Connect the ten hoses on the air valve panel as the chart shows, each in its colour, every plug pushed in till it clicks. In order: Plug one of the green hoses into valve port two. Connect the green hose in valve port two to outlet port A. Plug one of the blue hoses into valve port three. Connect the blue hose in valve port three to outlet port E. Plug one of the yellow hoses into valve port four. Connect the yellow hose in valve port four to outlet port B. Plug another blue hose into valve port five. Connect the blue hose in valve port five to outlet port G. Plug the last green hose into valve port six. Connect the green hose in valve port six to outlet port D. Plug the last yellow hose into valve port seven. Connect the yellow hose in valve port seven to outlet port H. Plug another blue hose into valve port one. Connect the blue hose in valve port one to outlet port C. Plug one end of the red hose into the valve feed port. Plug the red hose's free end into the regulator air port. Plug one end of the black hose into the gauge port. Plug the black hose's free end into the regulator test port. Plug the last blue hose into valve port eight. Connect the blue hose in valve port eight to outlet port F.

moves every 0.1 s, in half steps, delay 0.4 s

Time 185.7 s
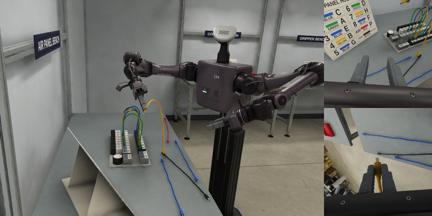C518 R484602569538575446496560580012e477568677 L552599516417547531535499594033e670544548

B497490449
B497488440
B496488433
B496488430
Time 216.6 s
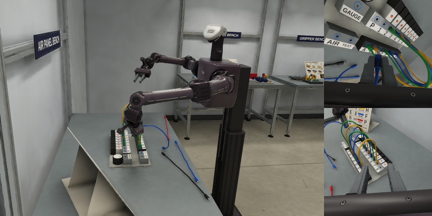C518 R462599722469547417406500535033e561572796 L465643595496573568437445555012e544570551

L481524527503460470500
L484528522503460470500
L486532521505460469500
L488536516506460471500
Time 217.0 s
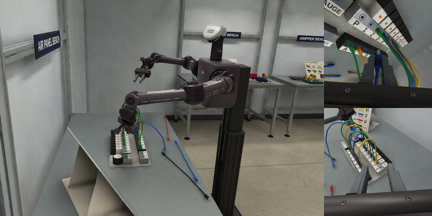C518 R462599722469547417406500535033e561572796 L459645603492572569418456536012e540575555

L493540513506460471500
L496542508506462473500
L497538505505468477500
L499532504505474482500
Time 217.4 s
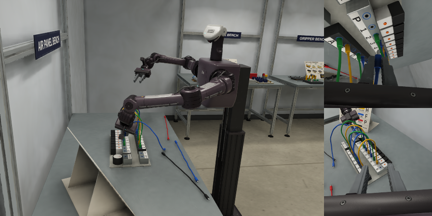C518 R462599722469547417406500535033e561572796 L455653608488572568403477507012e538582558

L503524501504480486500
L502516499501486491500
L504508499501494496500
L504500499499498498500
